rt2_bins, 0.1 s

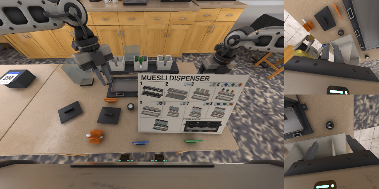R 460 -330 931, 0 0 -100, 2 -100 0, 92. L 378 144 1014, -25 -17 -95, 69 -72 -5, 15. Base. Head 0 54. Camera 113 0 1291, 58 0 -81, 0 -100 0

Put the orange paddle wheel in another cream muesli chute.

0 128 128 128 128 128 128 42 117 133 123 136 134 139 220 128 128 128 128 128
